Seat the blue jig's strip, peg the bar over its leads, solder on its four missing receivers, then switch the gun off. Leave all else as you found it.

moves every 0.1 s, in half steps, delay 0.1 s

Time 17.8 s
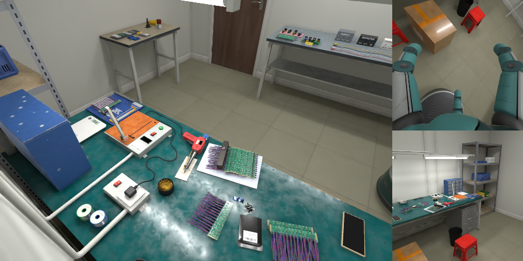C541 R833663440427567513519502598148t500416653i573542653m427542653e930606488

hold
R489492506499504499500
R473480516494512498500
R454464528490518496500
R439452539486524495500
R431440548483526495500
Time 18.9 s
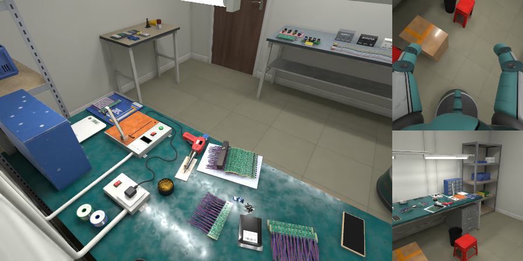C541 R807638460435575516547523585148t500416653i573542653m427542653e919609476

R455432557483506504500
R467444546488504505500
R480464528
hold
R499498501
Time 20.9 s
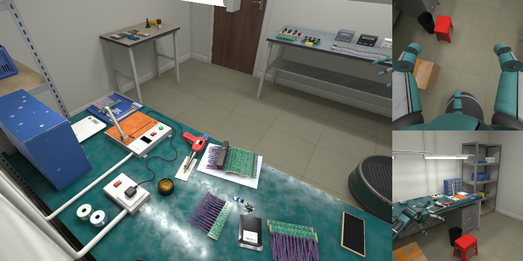C541 R750624516438574526568533566148t500416653i573542653m427542653e857609495

B561498463
B556498466
B549498469
B541499476
B532499481
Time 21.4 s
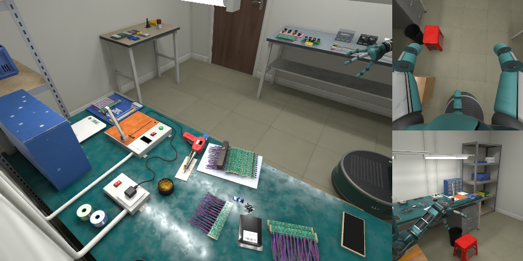C541 R725624551443575534577533555148t500416653i573542653m427542653e829609512

B522499487
R504496496 B512499493
B505499498
B503499499
B506499499
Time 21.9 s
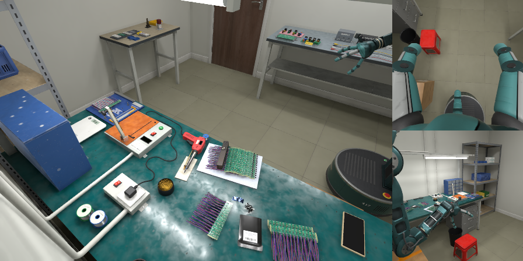C541 R719624559444575536578533553148t500416653i573542653m427542653e821609519

B510499499
B515499500
B519500502
B523500503
B526500503
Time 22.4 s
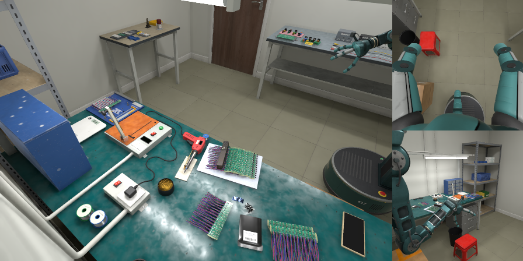C541 R714624563444574537579533552148t500416653i573542653m427542653e815609522

B529500502
B533500502
B537500502
B540500502
B543500502
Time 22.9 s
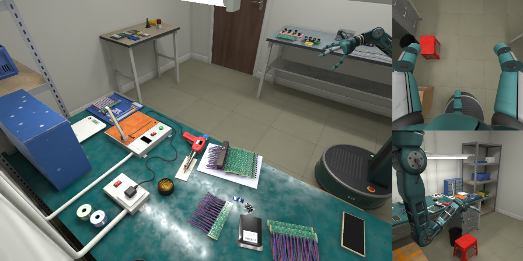C541 R699624573444574537578533552148t500416653i573542653m427542653e801609531

B546500502
B549500502
B552500502
B555500502
B558500502
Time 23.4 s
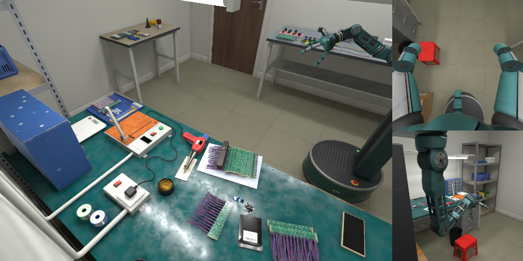C541 R679624586444574537578533552148t500416653i573542653m427542653e780609545

B560500502
B562501502
B564501501
B567500500
B568500499
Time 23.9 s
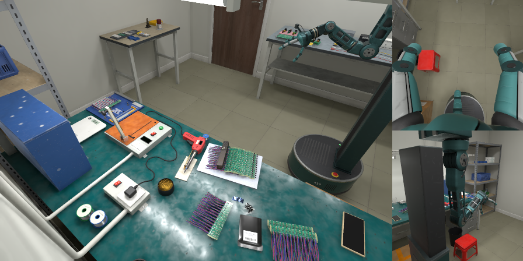C541 R647624605444574536578533553148t500416653i573542653m427542653e752609563

B570500500
B571500500
B572500500
B573501501
R501500499 B575501500
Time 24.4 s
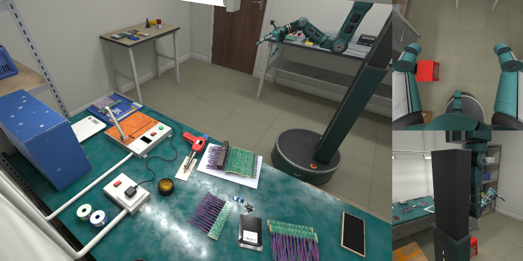C541 R615624626444575536578533553148t500416653i573542653m427542653e719609584

B575500499
B575500498
B576500499
B576500500
B576500500
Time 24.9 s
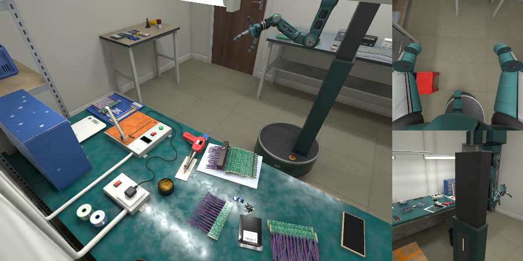C541 R580624649444575536578533553148t500416653i573542653m427542653e685609606

B576500500
B575500500
B574500500
B572500500
B572500500
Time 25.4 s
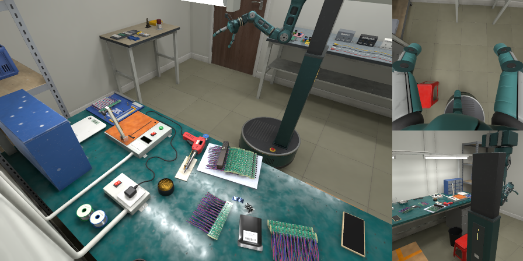C541 R545624671444575536578533553148t500416653i573542653m427542653e650609628

B571500500
B570500500
B568500500
B566500500
B564500500
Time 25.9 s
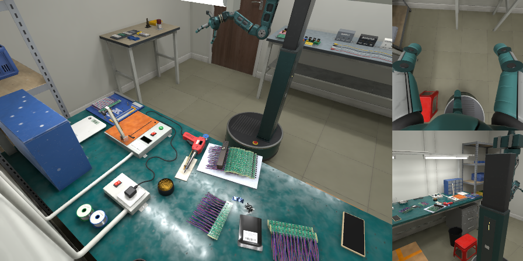C541 R513624691444575536578533553148t500416653i573542653m427542653e618609649

B562500500
B560500500
B557500500
B554500500
B551500500
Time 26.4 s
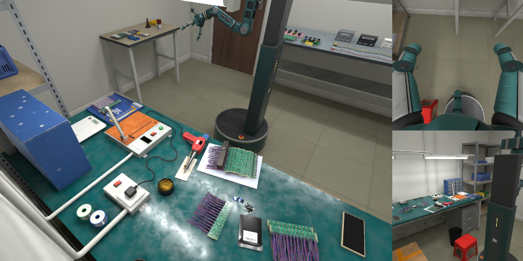C541 R485624709444575536578533553148t500416653i573542653m427542653e589609667

B549500500
B546500500
B543500500
B539500500
B536500500
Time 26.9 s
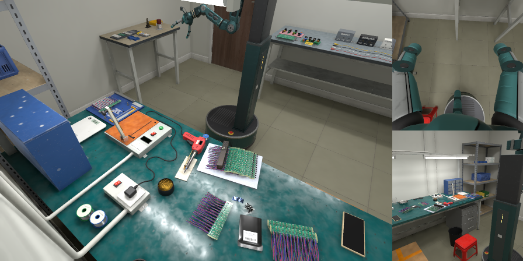C541 R464624723444575536578533553148t500416653i573542653m427542653e567609681

B533500500
B530500500
B525500500
B521500500
B518500500
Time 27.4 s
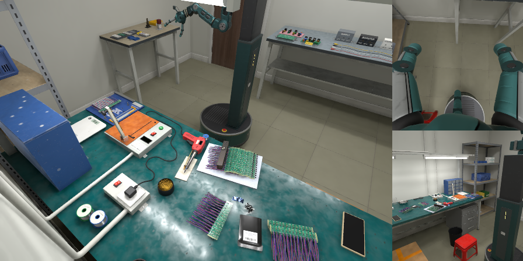C541 R451624731444575536578533553148t500416653i573542653m427542653e553609690

B514500500
B510500500
B507500500
hold
B502500503
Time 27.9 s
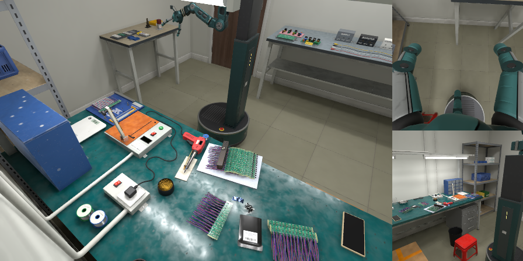C541 R445624735444575536578533553148t500416653i573542653m427542653e547609694

B505500510
B510500518
B514501526
B518501534
R494502500 B522501541
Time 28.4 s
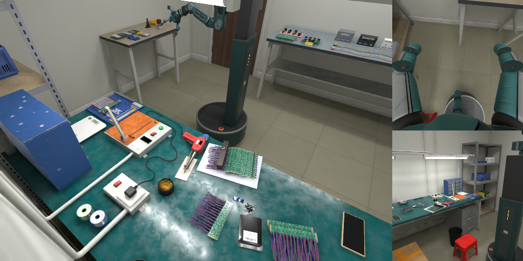C541 R438624729442574533575533558148t500416653i573542653m427542653e543609695

B526501547
B529502553
B532502559
R499502499 B535502564
R499502499500498500500 B537503568
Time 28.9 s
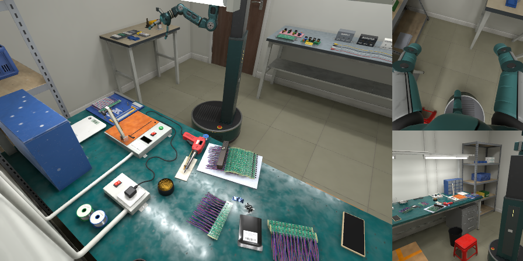C541 R417624709436574521562533571148t500416653i573542653m427542653e527609697

B539503574
R499500499 B541503576
B543503577
B544504581
B544504582
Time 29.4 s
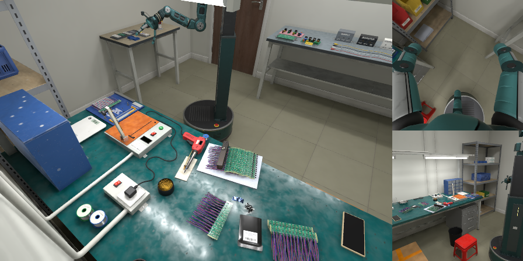C541 R395624674433574501538533586148t500416653i573542653m427542653e505609694

R500500497 B545504581
B545504581
B544504580
B542504578
B541504575
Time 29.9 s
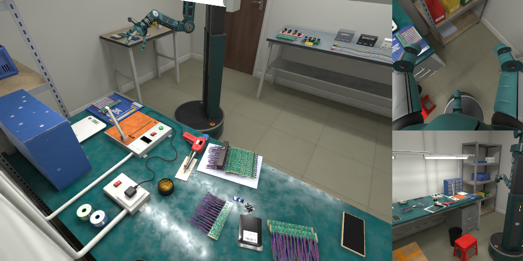C541 R384624630436574480509533594148t500416653i573542653m427542653e482609683

B540503572
B538503567
B535503565
B532503559
B529502552
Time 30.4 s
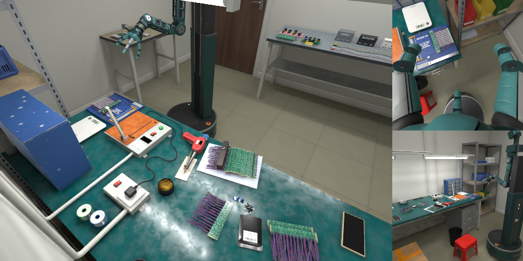C541 R385624591444575464484533593148t500416653i573542653m427542653e465609668

R501498501 B525502545
B522502540
B518502532
R500500503 B514501524
B510501517
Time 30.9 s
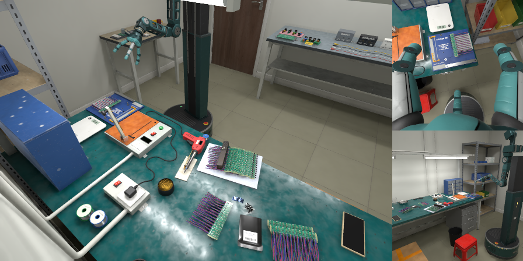C541 R391624569450574455469533589148t500416653i573542653m427542653e457609657

B506501512
R500498503
hold
hold
R500500500500502500500
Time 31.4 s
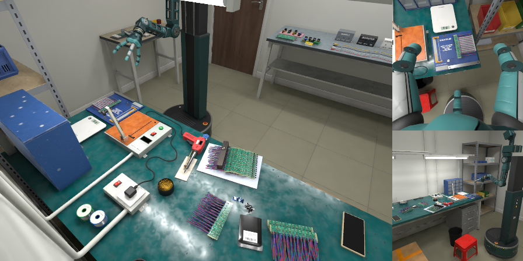C541 R391624566452574454467533588148t500416653i573542653m427542653e455609654

hold
hold
R500500500
hold
hold
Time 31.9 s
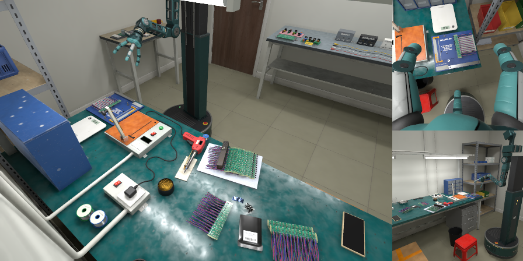C541 R392624565451574454467533589148t500416653i573542653m427542653e455609654

hold
B500500501
B503500506
B509500514
B515500523
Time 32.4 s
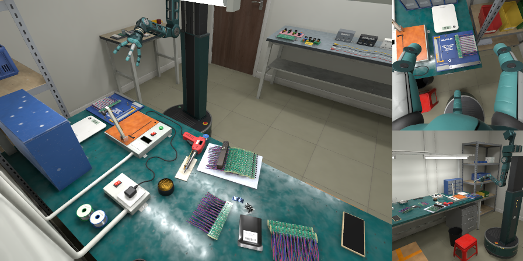C541 R393624564452574453466533588148t500416653i573542653m427542653e455609654

B519500529
B524501537
R500502497 B529501545
R503500497 B534501551
B537501559
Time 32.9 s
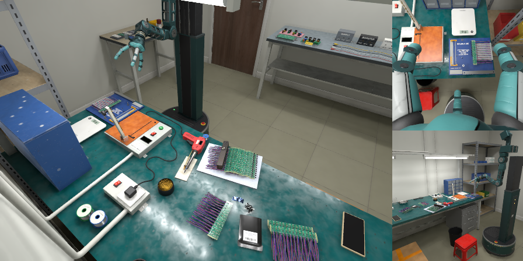C541 R403624543460574446452533581148t500416653i573542653m427542653e450609643

B540502566
B542502572
B544502574
B546503578
B546503580
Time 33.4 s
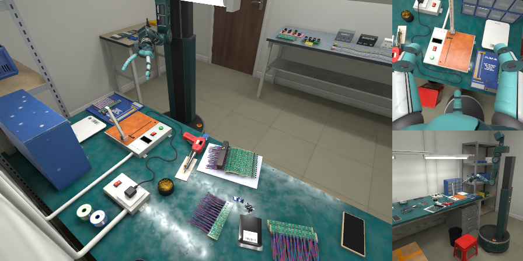C541 R426624510476574438432533566148t500416653i573542653m427542653e445609620

B545503579
R503500500 B545503578
B543503576
B540503571
B538502566
